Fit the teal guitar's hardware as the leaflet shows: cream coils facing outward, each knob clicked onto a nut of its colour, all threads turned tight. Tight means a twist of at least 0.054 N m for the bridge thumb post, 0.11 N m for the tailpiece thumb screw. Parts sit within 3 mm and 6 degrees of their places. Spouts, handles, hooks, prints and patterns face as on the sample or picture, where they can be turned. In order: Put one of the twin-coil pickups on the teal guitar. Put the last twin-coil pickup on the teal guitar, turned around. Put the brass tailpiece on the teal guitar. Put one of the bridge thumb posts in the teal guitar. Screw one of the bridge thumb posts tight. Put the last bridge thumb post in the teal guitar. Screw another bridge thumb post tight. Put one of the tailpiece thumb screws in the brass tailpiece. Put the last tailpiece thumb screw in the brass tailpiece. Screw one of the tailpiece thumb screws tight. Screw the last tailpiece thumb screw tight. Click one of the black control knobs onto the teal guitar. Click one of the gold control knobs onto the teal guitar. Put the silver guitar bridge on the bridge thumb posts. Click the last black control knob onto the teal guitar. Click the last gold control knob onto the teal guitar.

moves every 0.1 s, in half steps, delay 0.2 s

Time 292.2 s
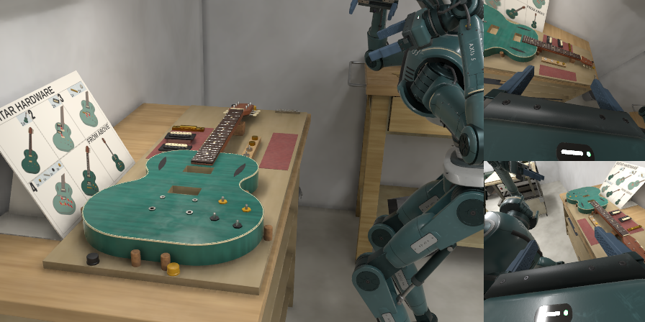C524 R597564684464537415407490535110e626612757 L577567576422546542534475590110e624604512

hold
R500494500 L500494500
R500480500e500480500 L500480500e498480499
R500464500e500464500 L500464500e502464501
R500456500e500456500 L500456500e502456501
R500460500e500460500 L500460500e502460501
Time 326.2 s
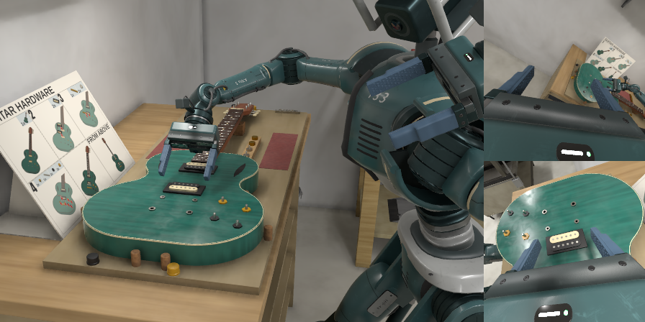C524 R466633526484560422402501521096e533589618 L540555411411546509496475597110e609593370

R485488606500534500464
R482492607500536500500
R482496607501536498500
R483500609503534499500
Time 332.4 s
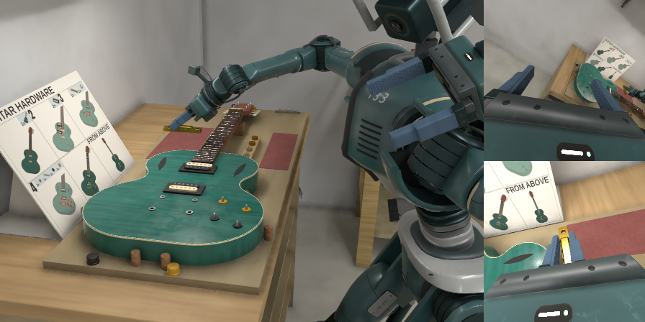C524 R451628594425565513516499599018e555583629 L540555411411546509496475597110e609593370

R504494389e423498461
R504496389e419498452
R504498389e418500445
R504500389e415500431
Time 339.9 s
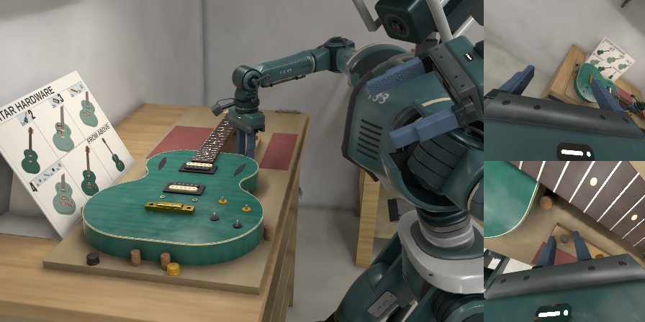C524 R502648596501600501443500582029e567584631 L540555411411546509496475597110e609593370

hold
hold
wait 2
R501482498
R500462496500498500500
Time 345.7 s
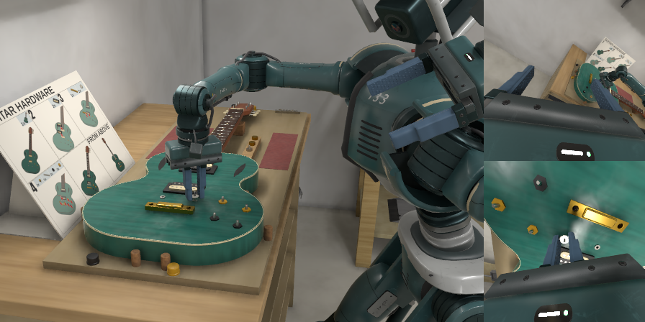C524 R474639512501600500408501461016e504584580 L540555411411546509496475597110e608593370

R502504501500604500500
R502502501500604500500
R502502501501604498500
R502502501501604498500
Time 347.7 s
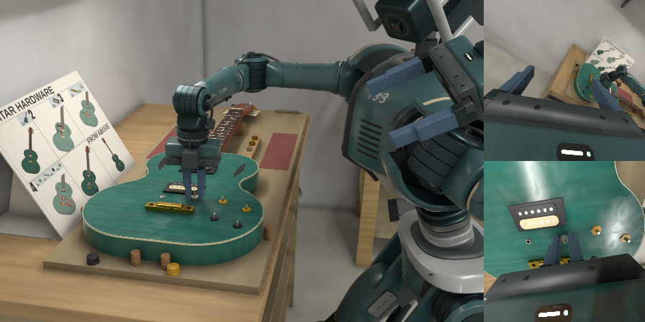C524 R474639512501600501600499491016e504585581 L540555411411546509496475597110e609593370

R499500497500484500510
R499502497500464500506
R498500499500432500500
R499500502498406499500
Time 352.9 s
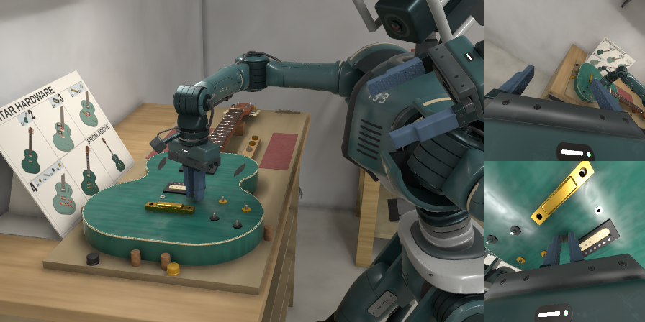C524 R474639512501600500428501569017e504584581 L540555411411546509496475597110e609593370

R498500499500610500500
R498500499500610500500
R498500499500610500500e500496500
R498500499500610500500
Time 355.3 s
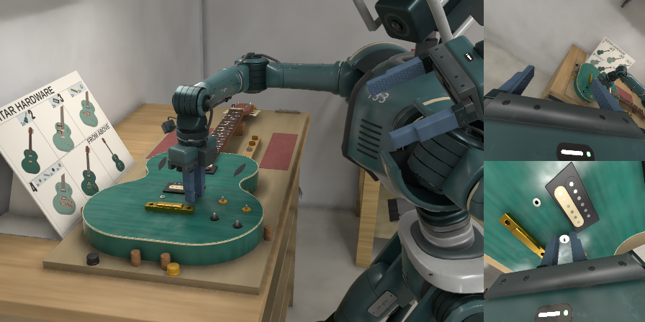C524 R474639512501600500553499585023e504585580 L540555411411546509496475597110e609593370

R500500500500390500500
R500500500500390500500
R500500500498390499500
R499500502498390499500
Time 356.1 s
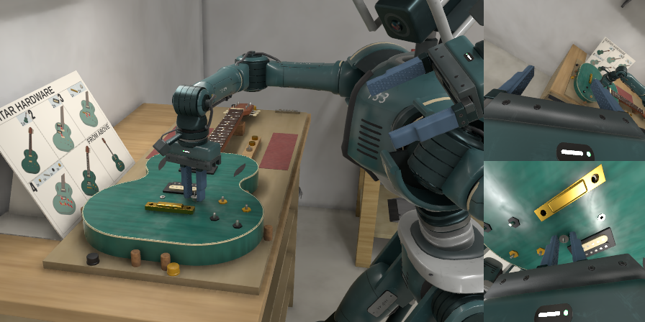C524 R474639512501600500407501537023e504584581 L540555411411546509496475597110e609593370

R500500500500390500500
R500500500500390500500
R500500500500390500500
R500500500500392500500
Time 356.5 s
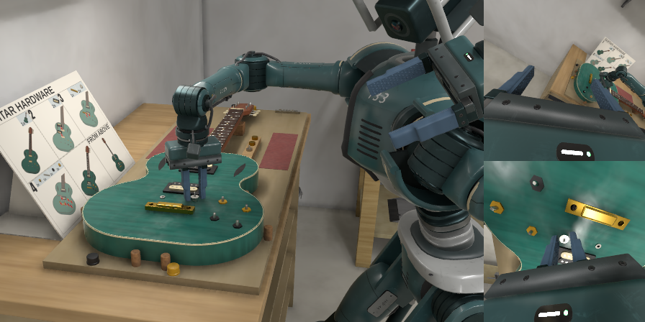C524 R474639512501600500410501456023e504584581 L540555411411546509496475597110e609593370

R500500500500392500500
R500500500500390500500
R500500500500390500500e498490499
R500500500500390500500
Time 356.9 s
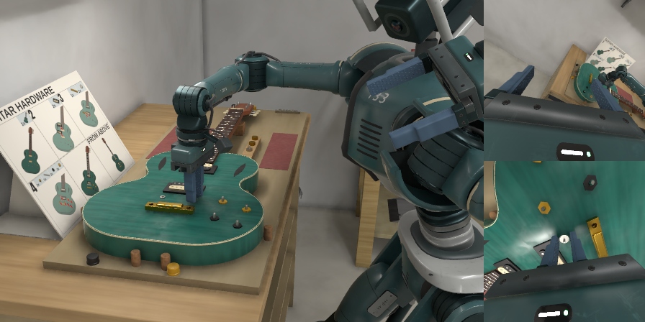C524 R474639512501600500462501408023e504584581 L540555411411546509496475597110e609593370

R500500500500392500500
R500500500500394500500
R500500500500412500500
R500498500500434500486
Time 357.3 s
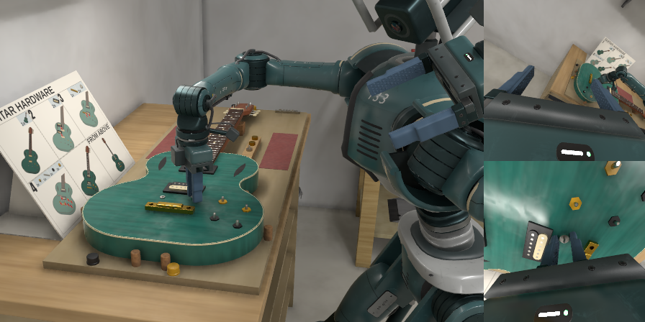C524 R474639512501600500542500409023e504583581 L540555411411546509496475597110e608593370

R500500500500466500500
R500500500500494500500
R500500500500516500500
R500500500500536500500
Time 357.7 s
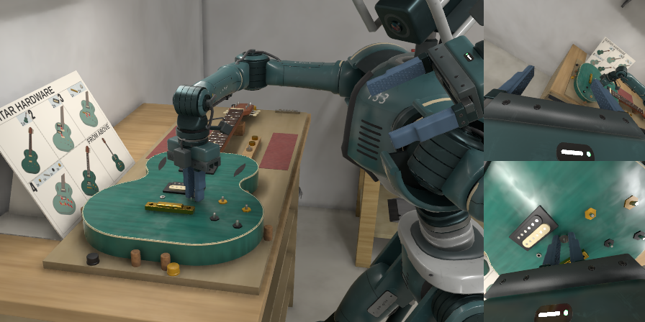C524 R474639512501600500581499441017e504583581 L540555411411546509496475597110e608593370

R500500500500568500500
R500500500500594500500
R500500500500606500500
R500500500500610500500
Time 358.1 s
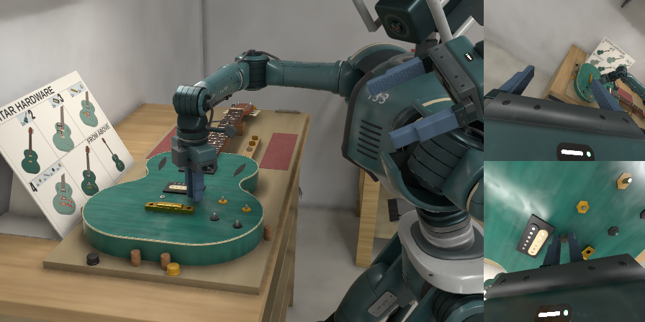C524 R474639512501600500560499420016e504583581 L540555411411546509496475597110e608593370

R500500500500610500500
R500500500500608500500
R500500500500608500500
R500500500500610500500
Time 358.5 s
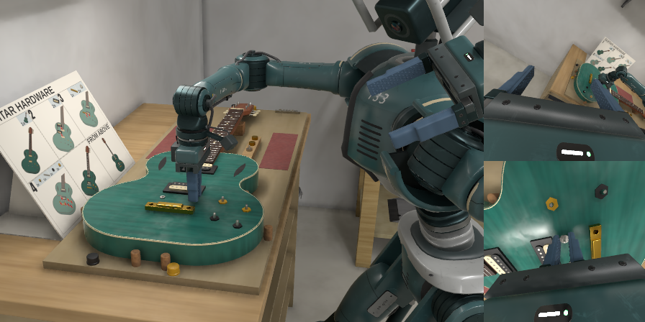C524 R474639512501600500473500404016e504584581 L540555411411546509496475597110e608593370

R500500500500610500500
R500500500500608500500e500494500
R500500500500608500500
R500500500500610500500
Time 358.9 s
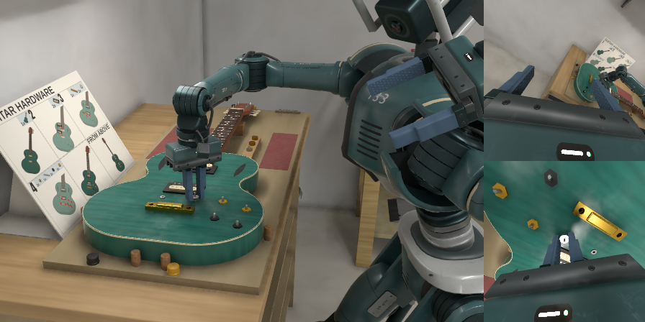C524 R474639512501600500411501454016e504584581 L540555411411546509496475597110e608593370

R500500500500610500500
R500500500500610500500
R500500500500608500500
R500500500500608500500
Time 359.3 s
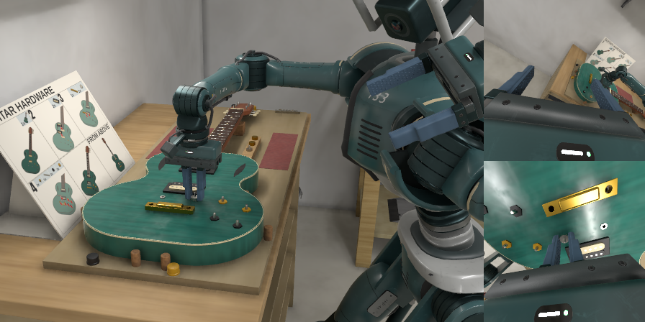C524 R474639512501600500406501534016e504584581 L540555411411546509496475597110e609593370

R500500500500610500500
R500500500500610500500
R500500500500610500500
R500500500500608500500
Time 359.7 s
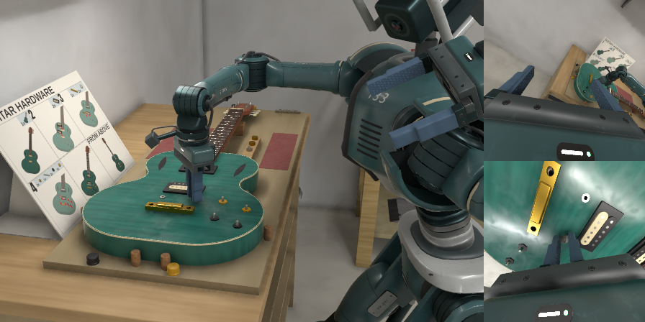C524 R474639512501600500462500592016e504584581 L540555411411546509496475597110e609593370

R500500500500608500500
R500500500500610500500
R500500500500610500500
R500500500500608500500e501496503
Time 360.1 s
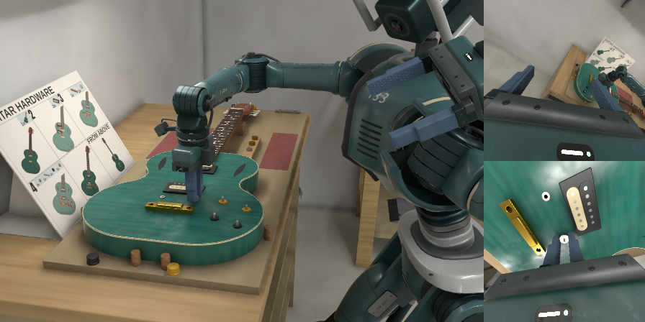C524 R474639512501600500532500595016e504585581 L540555411411546509496475597110e609593370

R500500500500608500500
R500500500500606500500
R500500500500590500500
R500500500500566500500
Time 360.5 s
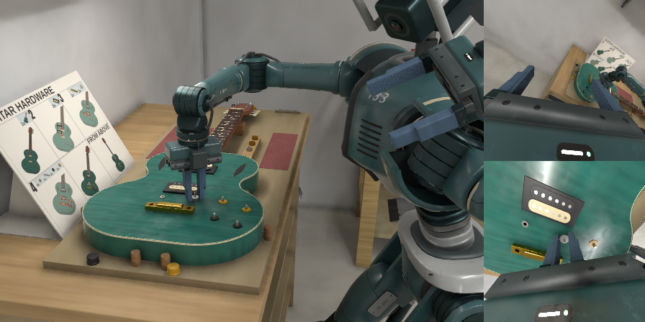C524 R474639512501600500595499531016e504585581 L540555411411546509496475597110e609593370

R500500500500536500500
hold
hold
R500500500500484500510
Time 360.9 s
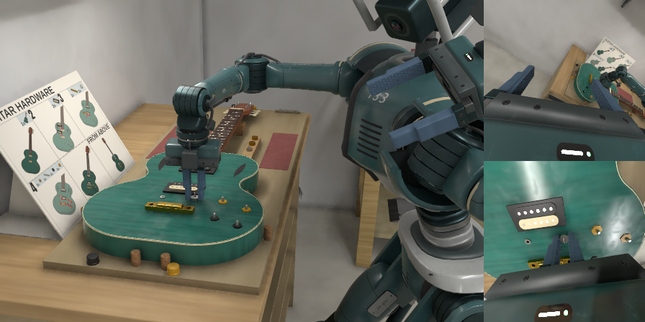C524 R474639512501600500600499490016e504585581 L540555411411546509496475597110e609593370

R500500500500464500506
R500500500500434500500
R500498500500406500500
R500498500500392500500
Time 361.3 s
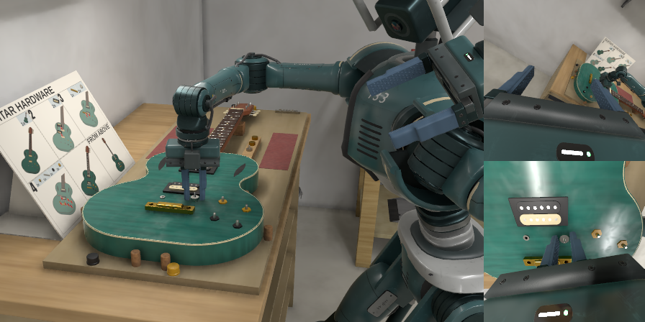C524 R474639512501600500600499510022e504585581 L540555411411546509496475597110e609593370

R500500500500390500500
R500502500500390500500
R500500500500390500500
R500500500500392500500
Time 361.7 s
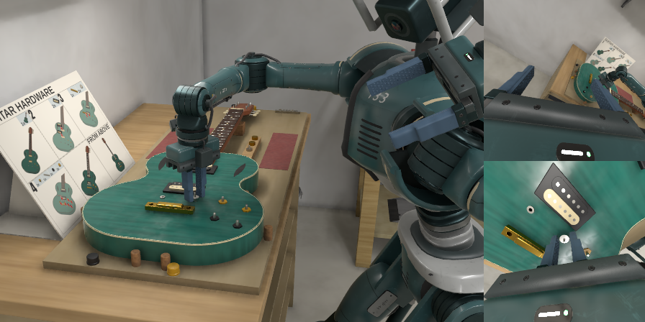C524 R474639512501600500562499578022e504585581 L540555411411546509496475597110e609593370

R500500500500392500500
R500500500500390500500
R500500500500390500500
R500500500500390500500
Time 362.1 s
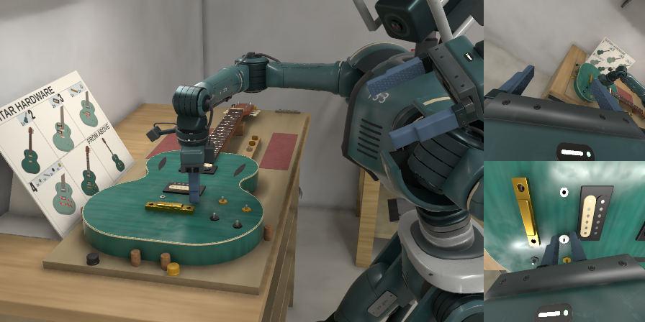C524 R474639512501600500495500600022e504585581 L540555411411546509496475597110e609593370

R500500500500390500500
R500500500500390500500e501492503
R500500500500390500500
R500500500500392500500
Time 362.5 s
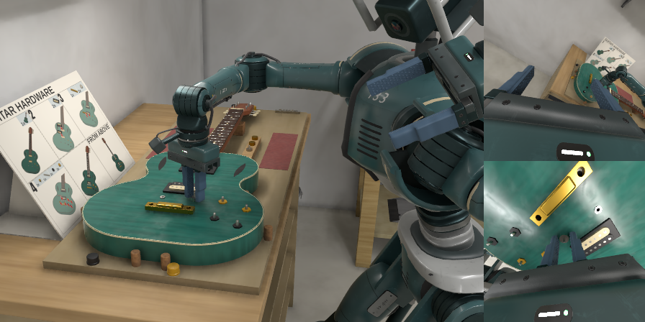C524 R474639512501600500416501555022e504585581 L540555411411546509496475597110e609593370

R500500500500392500500
R500500500500390500500
R500500500500390500500
R500500500501390498500
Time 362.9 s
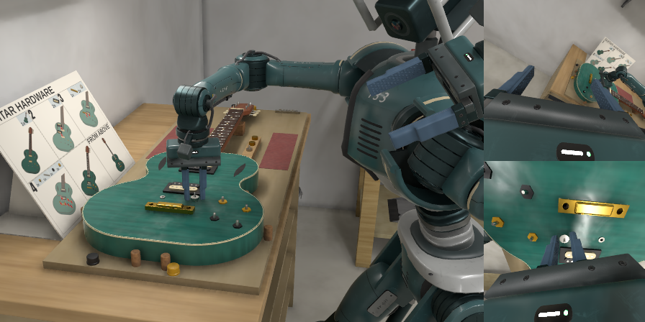C524 R474639512501600500403501476022e504584581 L540555411411546509496475597110e609593370

R500500500501390498500
R500500500500390500500
R500500500500390500500
R500500500500392500500
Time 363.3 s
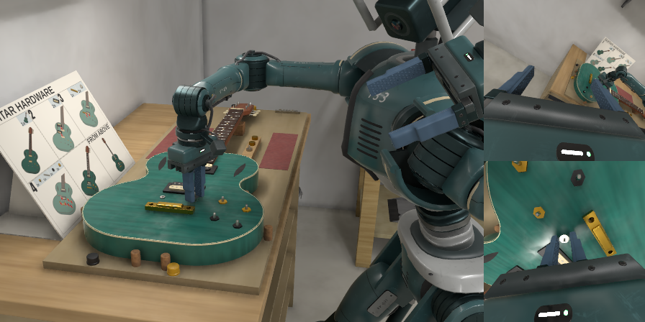C524 R474639512501600500444501417022e504584581 L540555411411546509496475597110e609593370

R500500500500392500500
R500500500500390500500
R500500500500394500500
R500500500500412500500
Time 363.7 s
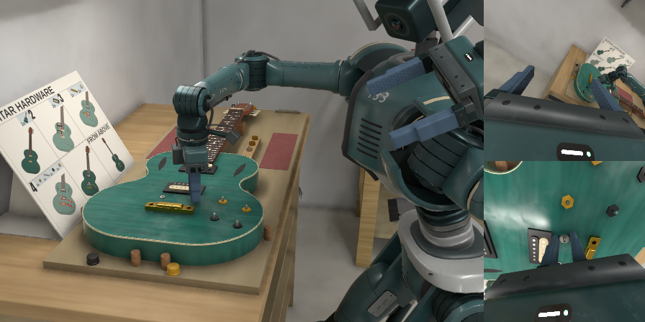C524 R474639512501600500533500406022e504584581 L540555411411546509496475597110e609593370

R500500500500434500486
R500500500500466500500
R500500500500494500500
R500500500500516500500
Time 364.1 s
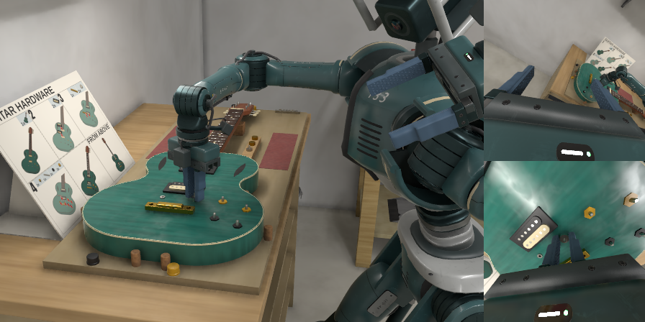C524 R474639512501600500580499440017e504584581 L540555411411546509496475597110e609593370

R500500500500536500500
R500500500500568500500
R500500500500594500500e497492496
R500500500500606500500
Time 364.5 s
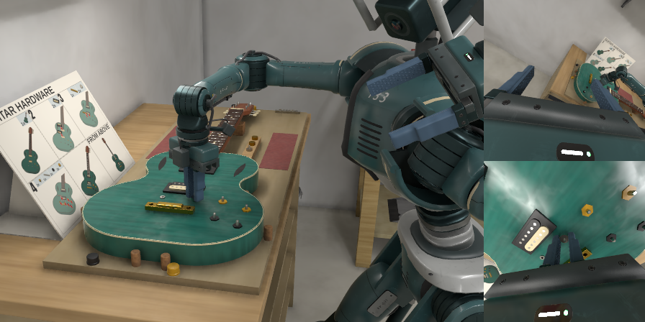C524 R474639512501600500567499426017e504584581 L540555411411546509496475597110e609593370

R500500500500608500500
R500500500500610500500
R500500500500610500500
R500500500500608500500
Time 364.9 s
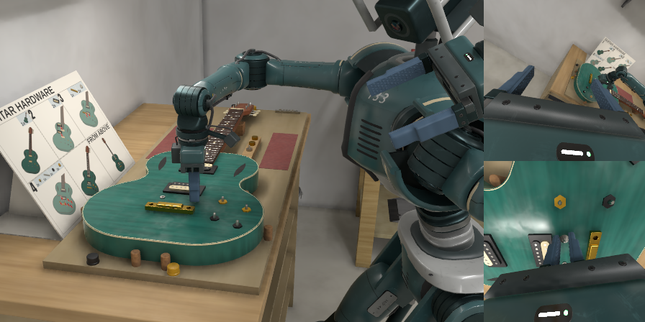C524 R474639512501600500494500400017e504583581 L540555411411546509496475597110e609593370

R500500500500608500500
R500500500500610500500
R500500500500610500500
R500500500500608500500
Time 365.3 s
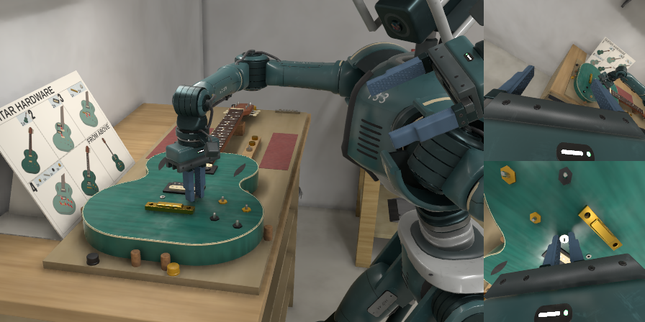C524 R474639512501600500423501437017e504583581 L540555411411546509496475597110e609593370

R500500500499608502500
R500500500499610502500
R500500500500610500500
R500500500500608500500
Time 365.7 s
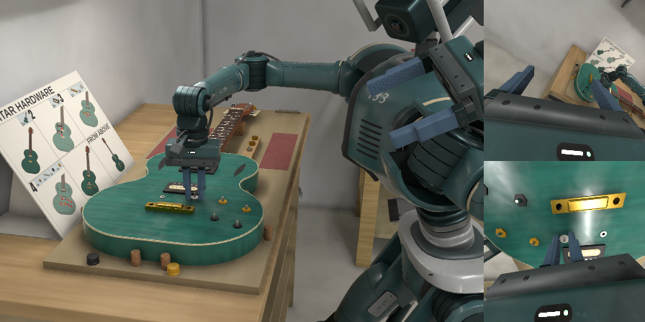C524 R474639512501600500400501504017e504584581 L540555411411546509496475597110e609593370

R500500500500608500500
R500500500500610500500
R500500500500610500500
R500500500500610500500
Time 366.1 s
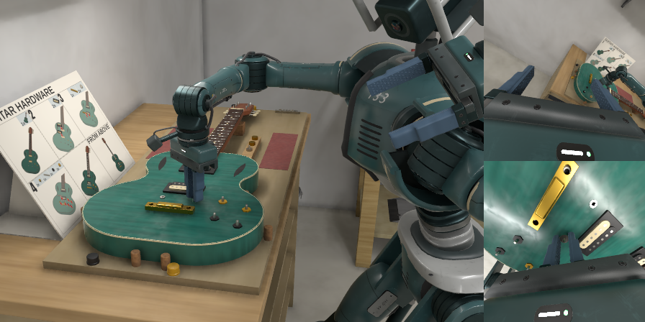C524 R474639512501600500435501576017e504585581 L540555411411546509496475597110e609593370

R500500500500610500500e500494500
R500500500500608500500
R500500500500608500500
R500500500501610498500
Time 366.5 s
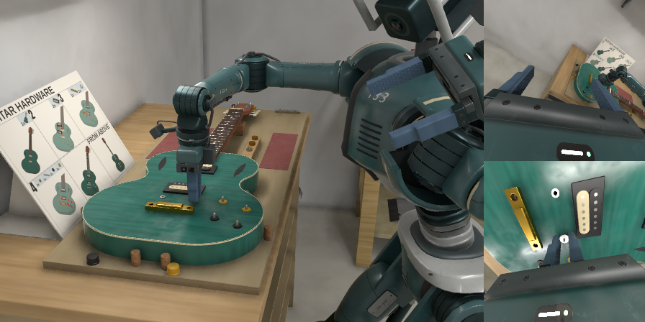C524 R474639512501600500523500597017e504585581 L540555411411546509496475597110e609593370

R500500500501610498500
R500500500500608500500
R500500500500604500500
R500500500500588500500
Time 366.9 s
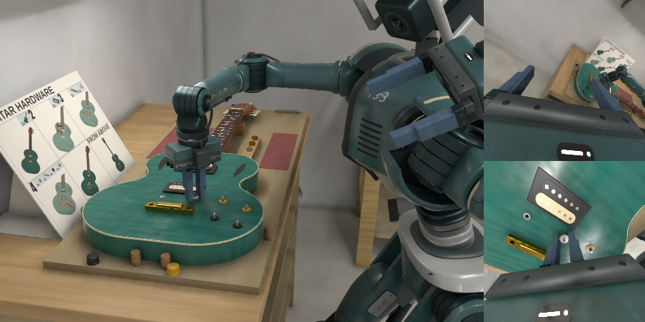C524 R474639512501600500581499558017e504585581 L540555411411546509496475597110e609593370

R500500500500566500500
R500500500500538500500
hold
hold
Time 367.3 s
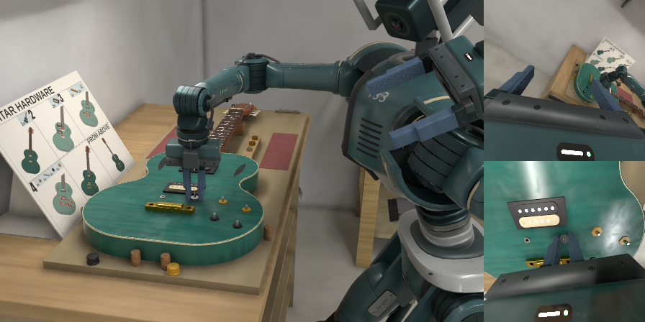C524 R474639512501600500600499493017e504585581 L540555411411546509496475597110e609593370

hold
R500502500500484500510
R500502500500464500506
R500500500501432498500
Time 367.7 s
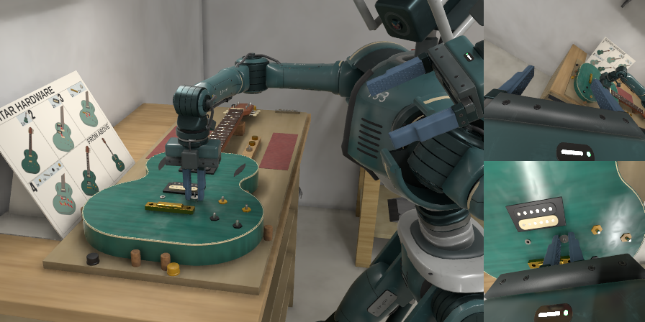C524 R474639512501600500600499492018e504586581 L540555411411546509496475597110e609593370

R500500500500404500500
R500500500500394500500
R500500500500392500500
R500500500500390500500
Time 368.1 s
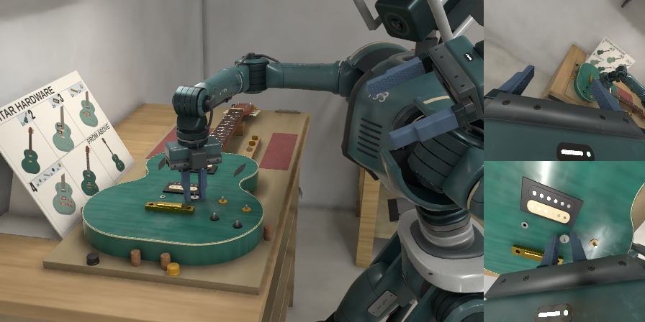C524 R474639512501600500588499547023e504585581 L540555411411546509496475597110e609593370

R500500500500390500500
R500500500500390500500
R500500500500390500500
R500500500500390500500
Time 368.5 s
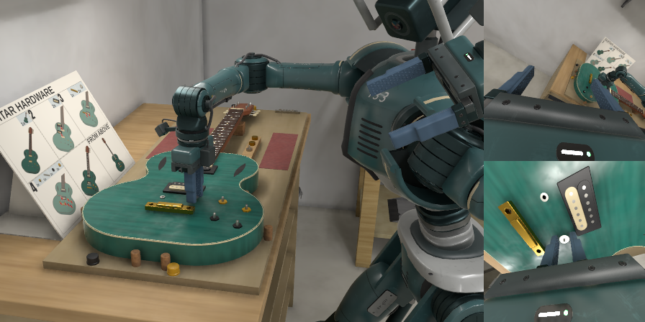C524 R474639512501600500525499597023e504585581 L540555411411546509496475597110e609593370

R500500500500390500500
R500498500500392500500
R500498500498392499500e499490502
R500500500498390499500
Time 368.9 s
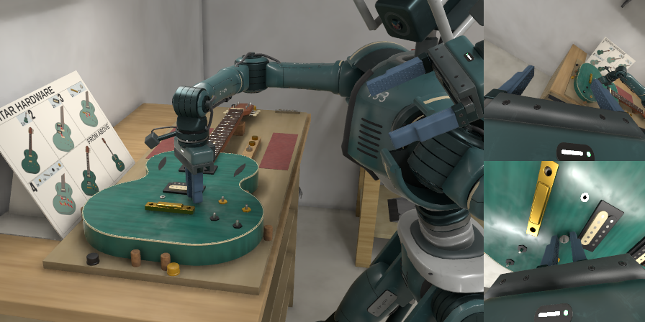C524 R474640512501600501454500589023e504585581 L540555411411546509496475597110e609593370

R500500500500390500500
R500500500500390500500
R500500500500390500500
R500500500500390500500
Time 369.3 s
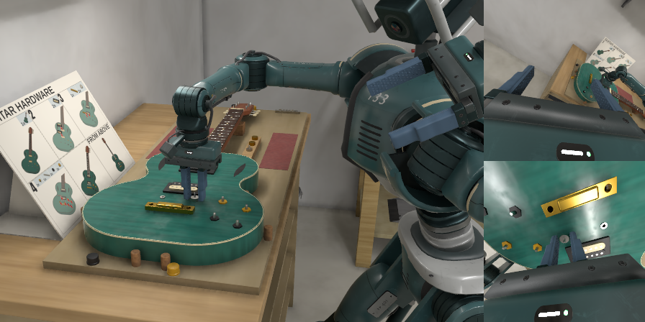C524 R474639512501600500401501516023e504584581 L540555411411546509496475597110e608593370

R500500500500390500500
R500500500500392500500
R500500500500392500500
R500500500500390500500
